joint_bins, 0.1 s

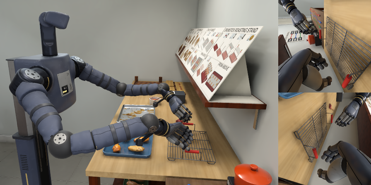R joints 53 34 -46 77 73 -42 -85, 736 -168 1004, 79 -3 -62, 4 100 0, 28, tips 15 25 124, 21 68 125, 4 68 125, -12 69 122, -27 71 109. L joints 54 27 -43 70 75 -46 -93, 748 133 1004, 78 -3 -62, 4 100 0, 28, tips 15 -25 124, 21 -68 125, 4 -69 126, -12 -69 122, -27 -71 109. Torso joints 751. Base. Camera 673 -1016 1471, -16 95 -28, 99 17 1

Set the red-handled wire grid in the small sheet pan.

128 127 128 125 130 128 126 73 128 128 128 128 128 128 128 128 128 128 128 128 128 128 128 129 126 128 125 128 128 126 76 128 128 128 128 128 128 128 128 128 128 128 128 128 128 128 128 128 128 132
